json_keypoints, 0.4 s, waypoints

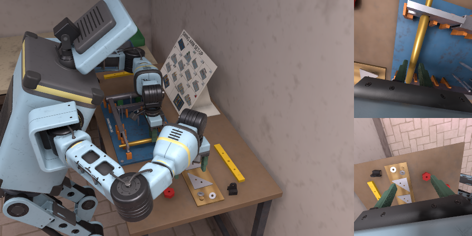R 436 -361 154, -1 0 -100, -100 -5 0, 89. L 394 -45 68, -1 0 -100, -1 100 0, 28. Base. Camera 96 -1186 1036, 27 76 -60, 95 -32 2
{"right": {"points": [436.9, -360.9, 274.5, 490.7, -357.9, 154.2, 381.9, -363.4, 154.8]}, "left": {"points": [394.9, -45.6, 188.1, 393.8, -21.2, 68.2, 394.4, -69.2, 68.0]}, "base": [0.0, 0.0, 0.000]}

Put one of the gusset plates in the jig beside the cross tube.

{"right": {"points": [498.2, -314.7, 213.2, 552.7, -311.2, 93.2, 443.9, -317.6, 93.1]}, "left": {"points": [394.7, -0.9, 256.3, 388.5, 29.7, 136.3, 399.7, -31.3, 136.2]}, "base": [0.0, 0.1, 0.000]}
